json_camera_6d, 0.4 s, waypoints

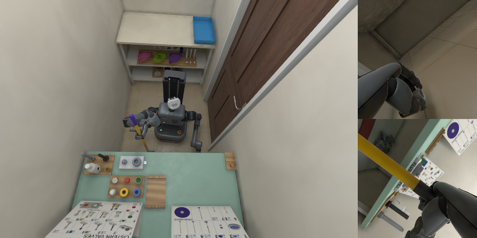R -360 139 1174, -96 25 -15, 29 87 -39, 33, tips 17 -10 123, 24 40 67, 6 39 66, -13 36 60. L 217 501 1938, -6 58 82, -1 -82 58, 23, tips 17 -26 123, 25 -65 125, 6 -65 124, -13 -42 57. Base. Camera 2051, 6 -44 -90
{"right": {"position": [-0.360, 0.139, 1.174], "rotation": [-0.036, 0.415, 0.909, 0.291, 0.875, -0.388], "gripper": 0.033, "thumb": [0.017, -0.010, 0.123], "index": [0.024, 0.040, 0.067], "middle": [0.006, 0.039, 0.066], "ring": [-0.013, 0.036, 0.060]}, "left": {"position": [0.217, 0.501, 1.938], "rotation": [-0.998, -0.028, -0.057, -0.010, -0.817, 0.576], "gripper": 0.023, "thumb": [0.017, -0.026, 0.123], "index": [0.025, -0.065, 0.125], "middle": [0.006, -0.065, 0.124], "ring": [-0.013, -0.042, 0.057]}, "base": [0.000, 0.000, 0.000]}

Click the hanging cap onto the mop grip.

{"right": {"position": [-0.362, 0.138, 1.174], "rotation": [-0.027, 0.412, 0.911, 0.283, 0.877, -0.389], "gripper": 0.035, "thumb": [0.017, -0.010, 0.123], "index": [0.024, 0.042, 0.063], "middle": [0.006, 0.042, 0.061], "ring": [-0.013, 0.038, 0.058]}, "left": {"position": [0.216, 0.503, 1.938], "rotation": [-0.998, -0.028, -0.056, -0.009, -0.818, 0.575], "gripper": 0.008, "thumb": [0.020, -0.053, 0.115], "index": [0.024, -0.052, 0.121], "middle": [0.006, -0.053, 0.119], "ring": [-0.013, -0.042, 0.057]}, "base": [-0.005, 0.000, 0.006]}
